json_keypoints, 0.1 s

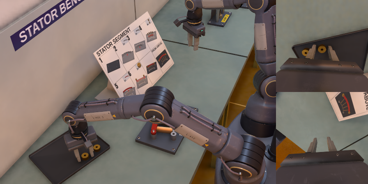R 442 -358 150, 0 0 -100, 83 -56 0, 34. L 623 330 18, 0 0 -100, 62 78 0, 42. Base. Camera -8 985 1039, 38 -67 -64, -89 -45 -6
{"right": {"points": [442.3, -358.2, 270.5, 419.8, -343.1, 150.5, 464.5, -373.6, 150.5]}, "left": {"points": [623.8, 329.7, 137.8, 642.4, 353.6, 17.7, 604.1, 305.4, 17.9]}, "base": [0.0, 0.0, 0.000]}

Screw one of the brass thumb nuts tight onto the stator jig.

{"right": {"points": [442.4, -358.3, 270.4, 419.9, -343.1, 150.4, 464.6, -373.6, 150.4]}, "left": {"points": [622.7, 329.1, 137.5, 629.8, 337.2, 17.5, 616.3, 320.3, 17.5]}, "base": [0.0, 0.1, 0.000]}
